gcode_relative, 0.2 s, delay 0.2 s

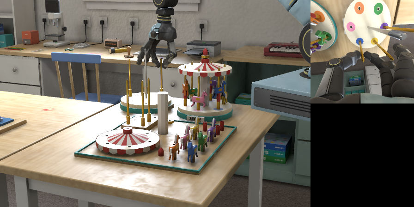R 859 -77 187, 8 2 -100, 96 26 9, 6, tips 0 -16 176, 30 95 176, 0 14 178, -30 95 177. Base. Camera -646 1410 575, 70 -67 -26, -70 -72 -1

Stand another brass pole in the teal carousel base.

G91 G1 X-0.2 Y-0.7 Z-34.4 A0.5 B-1.4 C0.0 S18.7
M100 (index) 0.0 8.7 -5.7
M100 (ring) 0.0 12.7 -8.7
